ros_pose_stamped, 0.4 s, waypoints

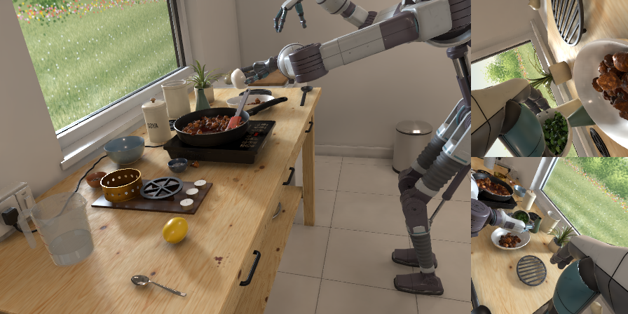R 682 -366 1215, 0 -1 -100, 82 57 -1, 119, tips 21 -14 152, 30 130 154, 6 130 155. L 851 11 1040, 70 67 -25, -69 72 0, 89, tips 22 -3 153, 30 -112 155, 5 -113 154. Base. Camera 302 1655 1461, 32 -84 -43, -95 -31 -10
right_pose: {position: {x: 0.6816, y: -0.3659, z: 1.2149}, orientation: {x: 0.461, y: 0.887, z: -0.003, w: 0.000}}
right_gripper: {position: 0.1190}
right_thumb: {thumb_x: 0.0213, thumb_y: -0.0137, thumb_z: 0.1519}
right_index: {index_x: 0.0299, index_y: 0.1296, index_z: 0.1536}
right_middle: {middle_x: 0.0058, middle_y: 0.1303, middle_z: 0.1545}
left_pose: {position: {x: 0.8510, y: 0.0113, z: 1.0399}, orientation: {x: -0.294, y: 0.733, z: 0.231, w: 0.568}}
left_gripper: {position: 0.0888}
left_thumb: {thumb_x: 0.0216, thumb_y: -0.0033, thumb_z: 0.1535}
left_index: {index_x: 0.0295, index_y: -0.1117, index_z: 0.1548}
left_middle: {middle_x: 0.0054, middle_y: -0.1134, middle_z: 0.1544}
base: {forward: 0.0000, left: 0.0000, turn_left: 0.000}

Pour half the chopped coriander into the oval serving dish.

right_pose: {position: {x: 0.6814, y: -0.3659, z: 1.2144}, orientation: {x: 0.461, y: 0.887, z: -0.003, w: 0.000}}
right_thumb: {thumb_x: 0.0212, thumb_y: -0.0135, thumb_z: 0.1519}
right_index: {index_x: 0.0300, index_y: 0.1295, index_z: 0.1536}
right_middle: {middle_x: 0.0057, middle_y: 0.1302, middle_z: 0.1545}
left_pose: {position: {x: 0.8455, y: 0.0061, z: 1.0404}, orientation: {x: -0.277, y: 0.689, z: 0.251, w: 0.621}}
left_gripper: {position: 0.0740}
left_thumb: {thumb_x: 0.0216, thumb_y: -0.0192, thumb_z: 0.1537}
left_index: {index_x: 0.0290, index_y: -0.1010, index_z: 0.1552}
left_middle: {middle_x: 0.0058, middle_y: -0.1069, middle_z: 0.1539}
base: {forward: -0.0002, left: 0.0000, turn_left: 0.000}
